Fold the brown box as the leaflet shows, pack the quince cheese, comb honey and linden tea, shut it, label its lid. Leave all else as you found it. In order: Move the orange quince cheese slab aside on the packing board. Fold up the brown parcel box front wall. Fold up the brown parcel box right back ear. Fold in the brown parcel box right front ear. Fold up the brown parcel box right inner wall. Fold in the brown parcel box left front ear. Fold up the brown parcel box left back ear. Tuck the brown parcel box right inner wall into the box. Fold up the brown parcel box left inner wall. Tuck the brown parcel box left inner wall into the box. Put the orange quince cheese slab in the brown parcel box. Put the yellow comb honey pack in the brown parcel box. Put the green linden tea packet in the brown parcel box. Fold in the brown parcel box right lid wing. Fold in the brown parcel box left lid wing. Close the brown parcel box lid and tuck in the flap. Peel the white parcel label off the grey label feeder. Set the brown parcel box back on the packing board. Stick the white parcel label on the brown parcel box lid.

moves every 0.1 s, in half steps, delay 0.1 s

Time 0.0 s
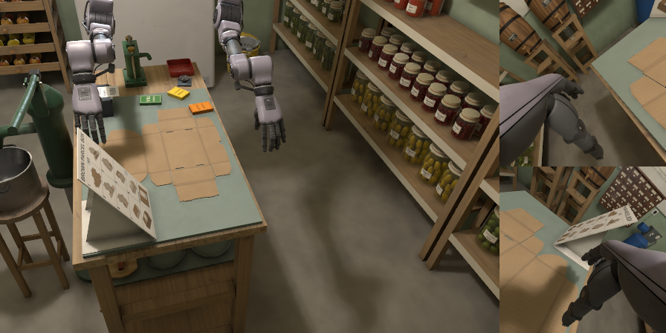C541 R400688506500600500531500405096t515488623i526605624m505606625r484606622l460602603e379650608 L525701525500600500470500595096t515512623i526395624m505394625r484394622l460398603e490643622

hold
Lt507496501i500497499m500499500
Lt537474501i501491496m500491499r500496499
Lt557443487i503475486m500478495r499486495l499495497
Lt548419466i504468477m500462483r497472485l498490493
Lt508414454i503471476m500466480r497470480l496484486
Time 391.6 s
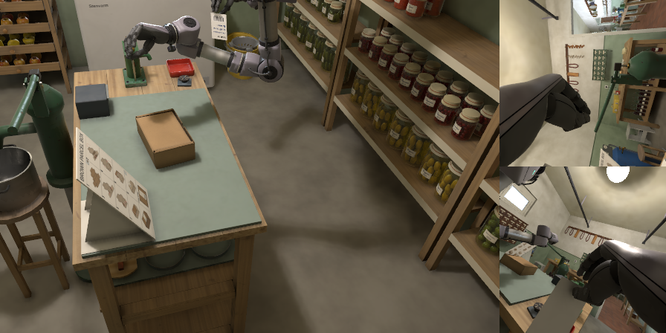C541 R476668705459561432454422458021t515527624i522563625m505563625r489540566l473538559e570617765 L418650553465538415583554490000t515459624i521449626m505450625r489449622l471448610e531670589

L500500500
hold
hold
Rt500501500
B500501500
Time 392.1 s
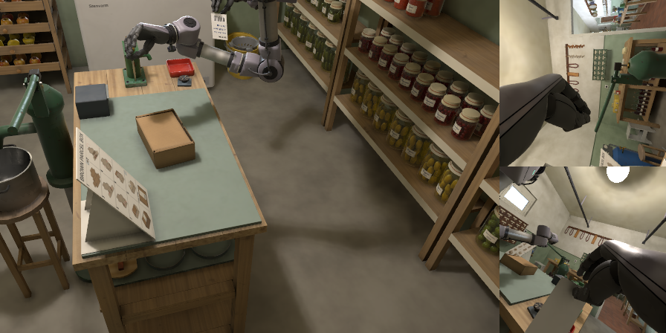C541 R476668705459561432454422458021t515527624i522563625m505563625r489540566l473538559e570617765 L418650553465538415583554490000t515459624i521449625m505450625r489449622l471448610e531670589

B499502500
B498504499
B497505499
B497506498
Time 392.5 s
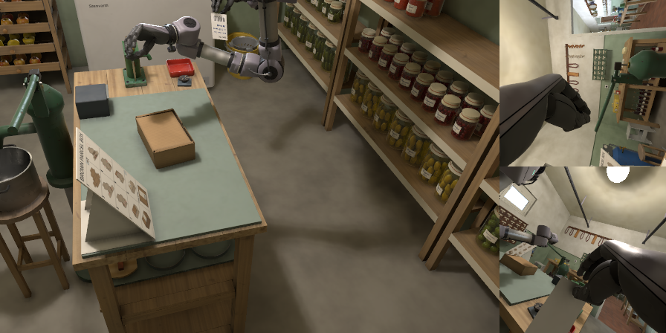C541 R477668704459561432454422458021t515528624i522563625m505563625r489540566l473538559e571617764 L418650553465538415583554490000t515459624i521449625m505450625r489449622l471448610e531670588

B497507498
B496508498
B495509498
B495510498
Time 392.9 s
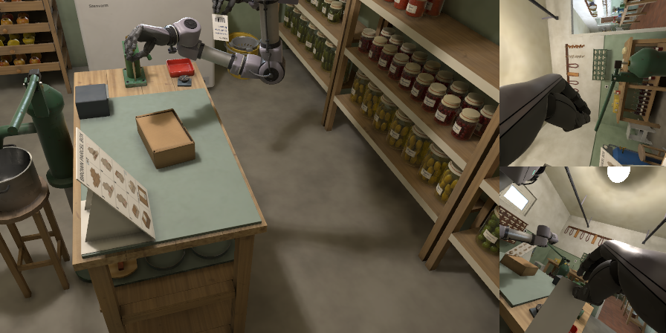C541 R478668701458561432454422458021t515528624i522563625m505563625r489540566l473538559e572617761 L419650550464538415583554490000t515459624i521449625m505450625r489449622l471448610e532670585

B495510498
B496509498
Rt500499500 B496509498
B496509498
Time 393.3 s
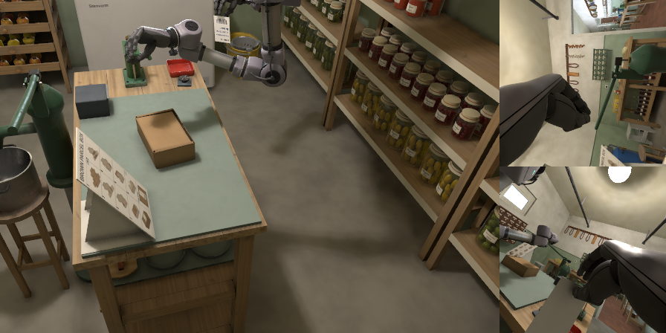C541 R480668697458561433454422458021t515528624i522563625m505563625r489540566l473538559e575617756 L420650546464538415583554489000t515459624i521449625m505450625r489449622l471448610e534670581

B496508499
B496507499
B497505499
B498504499
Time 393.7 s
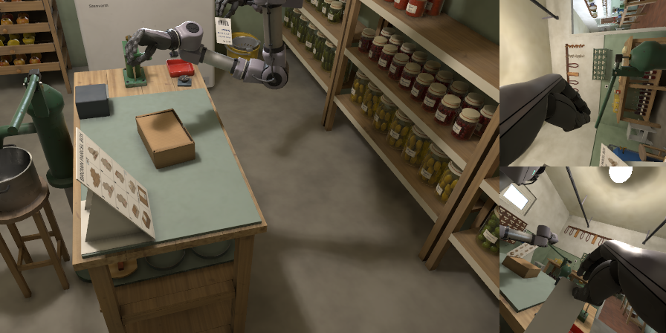C541 R482668694458561433454422459021t515527624i522563625m505563625r489540566l473538559e576617752 L421650543464538415583554489000t515459624i521449625m505450625r489449622l471448610e535670577

Rt501501500 B499503499
hold
B499501500
B499502500
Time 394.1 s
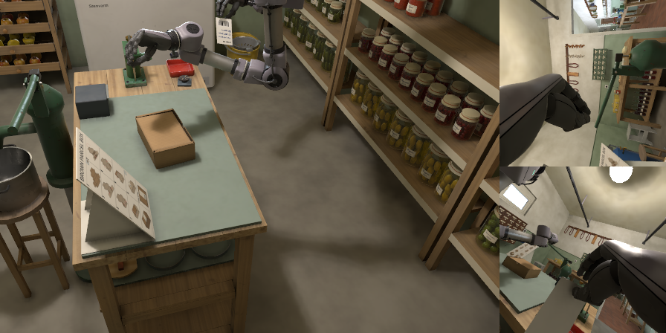C541 R482668693457561433453422459021t516527624i522563625m505563625r489540566l473538559e577617751 L421650542463538415583554488000t515459624i521449625m505450625r489449622l471448610e535670576

B499503499
Rt499500500 B498504499
B497505499
B496507499
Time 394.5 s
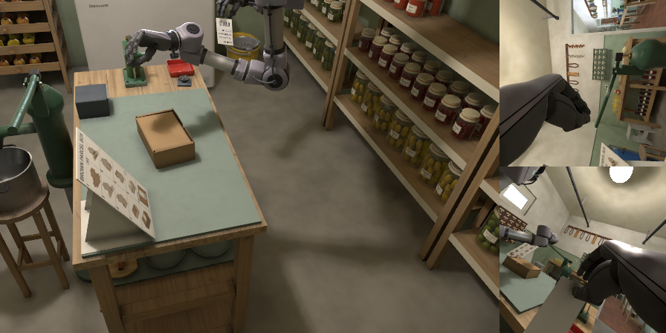C541 R483668692457561433453422459021t516528624i522563625m505563625r489540566l473538559e578617750 L421650541463538415583554488000t515459624i521449625m505450625r489449622l471448610e535670575

B496508498
B496509498
B496509498
Lt500497499i500502499 B495509498
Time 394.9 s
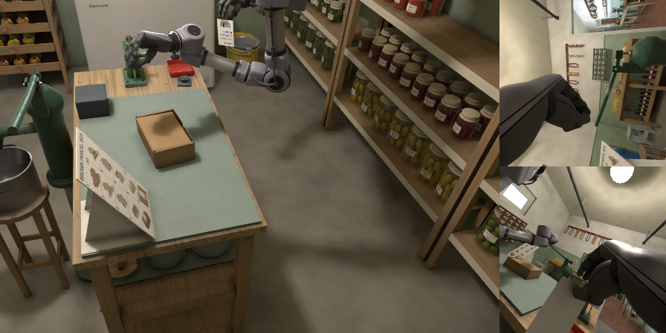C541 R485668688457561433453422459021t515528624i522563625m505563625r489540566l473538559e580617746 L422650539463538415583554488000t515459624i521449625m505450625r489449622l471448610e536670571

B495509498
B496509498
Li500503499 B496509498
B496509498
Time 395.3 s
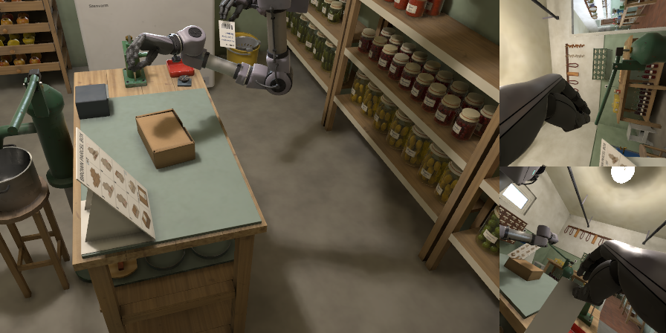C541 R486668685457561434453422459021t515528624i522563625m505563625r489540566l473538559e582617742 L424650535462538416583554487000t515459624i521449625m505450625r489449622l471448610e537670567

Rt500499500 B496508498
B497506498
B497505499
B498504499
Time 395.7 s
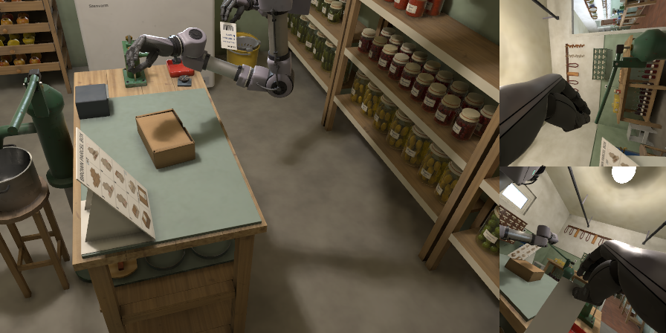C541 R488668682456561434453422460021t515527624i522563625m505563625r489540566l473538559e584617738 L424650532462538416583554487000t515459624i521449625m505450625r489449622l471448610e538670564

hold
B500501500
Rt501501500 B499501500
B499502500
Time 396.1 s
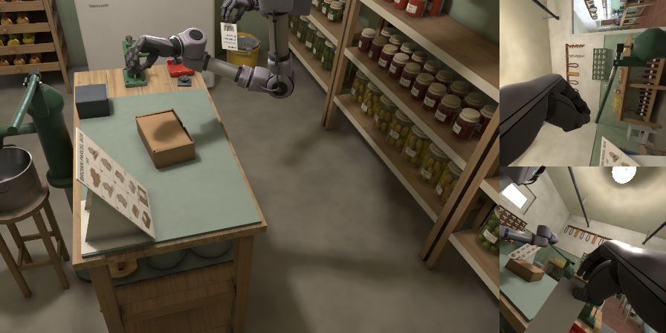C541 R488668681456561434453422460022t515527624i522563625m505563625r489540566l473538559e584617737 L424650531462538416583554487000t515459624i521449625m505450625r489449622l471448610e539670563

B498504499
B498505499
B497506499
Rt499500500 B496507499
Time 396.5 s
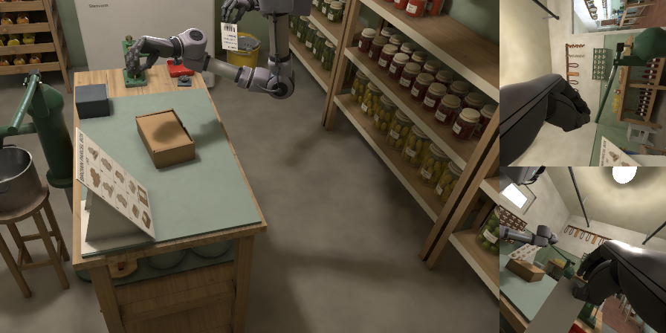C541 R489668679456561434453422460021t516528624i522563625m505563625r489540566l473538559e585617735 L425650530461538416583554487000t515459624i521449625m505450625r489449622l471448610e539670561

B496508498
B496509498
B496509498
B495510498
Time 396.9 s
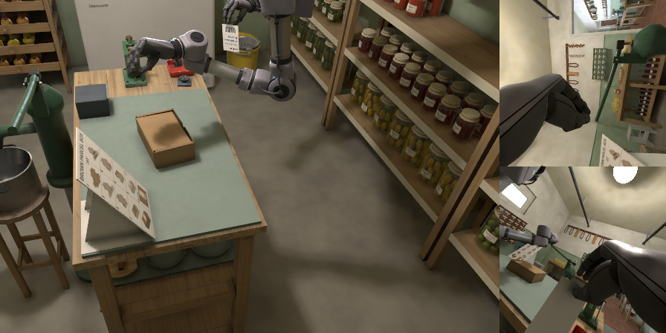C541 R491668676456561434452422460021t515528624i522563625m505563625r489540566l473538559e587617732 L425650527461538416583554486000t515459624i521449625m505450625r489449622l471448610e540670558

B495510498
B495509498
B496508498
B496508498
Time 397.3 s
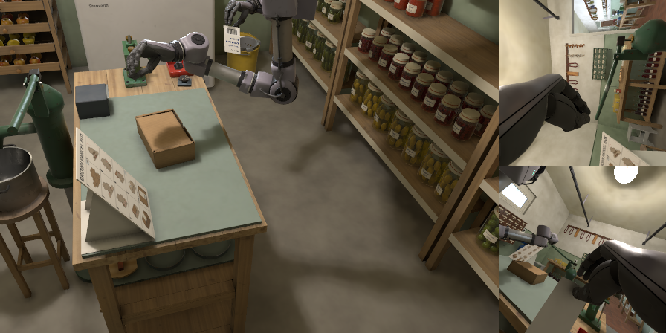C541 R492668672455561434452422460021t515528624i522563625m505563625r489540566l473538559e589617727 L427650523461538416583554486000t515459624i521449625m505450625r489449622l471448610e541670554

B497507498
B497506499
B498504499
B498503499
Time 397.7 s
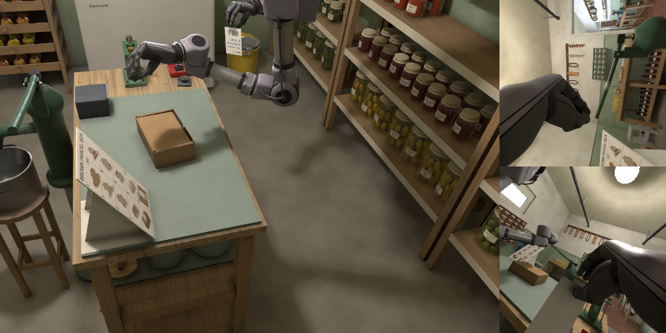C541 R494668669455561435452422460021t515528624i522563625m505563625r489540566l473538559e591617724 L427650521460538417583554485000t515459624i521449625m505450625r489449622l471448610e542670551

Rt501500501
hold
B500502500
B499503500
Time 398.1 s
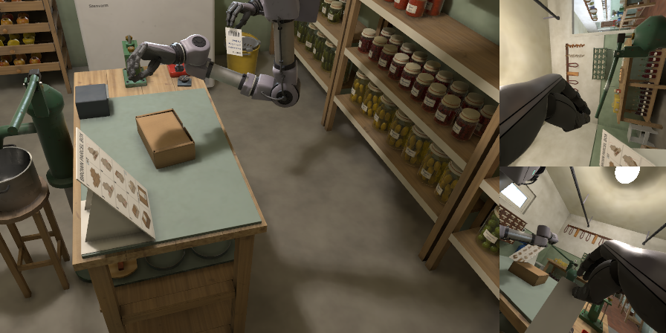C541 R494668668455561435452422461021t515527625i522563625m505563625r489540566l473538559e591617723 L427650520460538417583554485000t515459624i521449625m505450625r489449622l471448610e542670550

B498504499
Rt500499499 B497506499
B496507498
Rt499499499 B496508498
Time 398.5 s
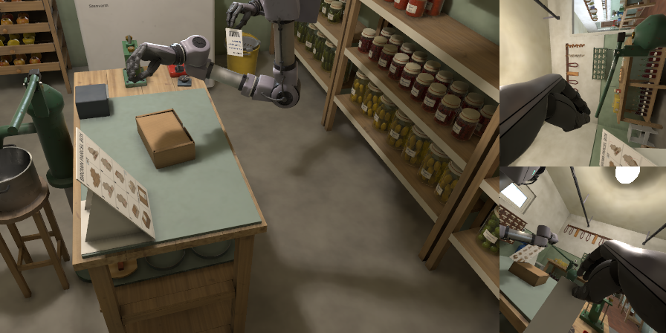C541 R495668667455561435452422461021t516527625i522563625m505563625r489540566l473538559e592617721 L428650519460538417583554485000t515459624i521449625m505450625r489449622l471448610e543670548

B496508498
B496509498
B495510498
Rt500501500 B495510498
